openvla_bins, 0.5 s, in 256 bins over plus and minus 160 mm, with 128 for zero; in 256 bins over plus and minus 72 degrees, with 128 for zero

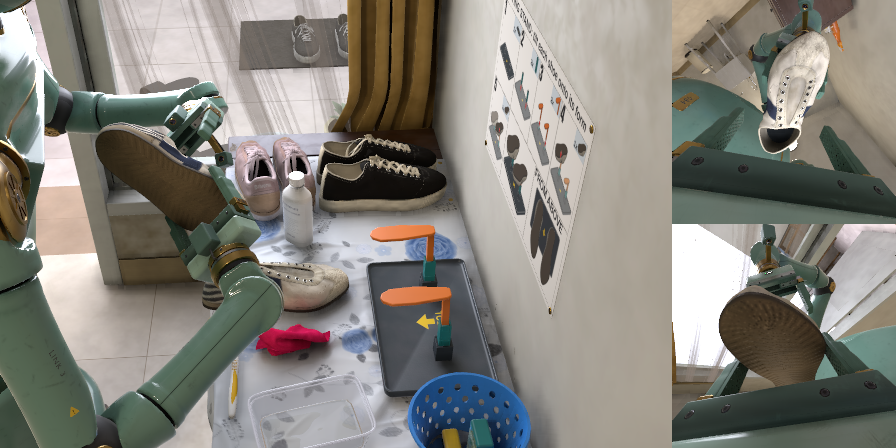R -210 -39 1240, -48 -71 52, -67 67 30, 94. L -243 -107 1312, -2 50 -86, 70 -61 -37, 104. Base. Camera 1028, 0 -77 -63

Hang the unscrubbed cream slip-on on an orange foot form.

137 120 132 136 175 108 193 142 111 163 179 151 126 242 128 128 128
